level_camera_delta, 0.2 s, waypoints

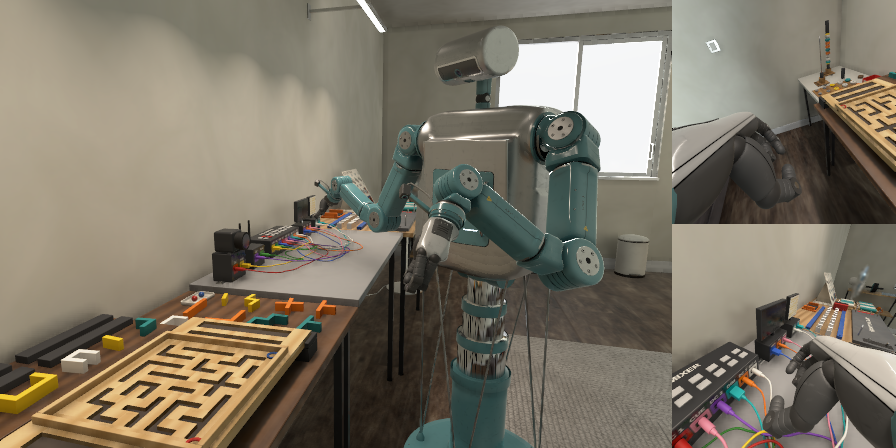R -88 302 1849, -57 82 7, 13 0 99, 24, tips 16 20 107, 16 74 107, 6 44 74. L 121 246 726, -42 91 4, 10 0 99, 10, tips 17 -29 106, 17 -65 108, 7 -44 74. Base. Camera 436, 0 18 98, 100 0 0

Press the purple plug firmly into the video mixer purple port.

R479520489499509497487t501508500i501493500m500500500 L500500500500500500499t500499500i500500500m500500500 B500500500
